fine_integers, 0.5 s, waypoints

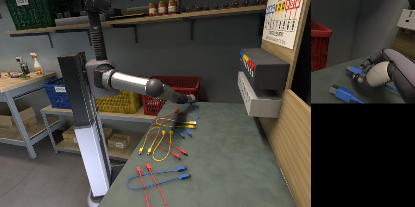R 593 23 30, 24 64 -73, 95 -2 30, 2, tips 14 28 104, 14 47 105, 5 37 60, -8 34 53. Base. Camera 224 -1094 521, 10 92 -39, 99 -14 -7
59298,2323,2986,-18178,-19878,-9849,178,1415,2767,10361,1378,4737,10468,537,3674,5980,-839,3405,5314,0,0,0

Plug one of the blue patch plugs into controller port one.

59203,2304,5461,-18319,-19816,-9894,0,1415,3767,10061,1478,3737,10068,543,3689,5442,-838,3406,5013,6,25,5
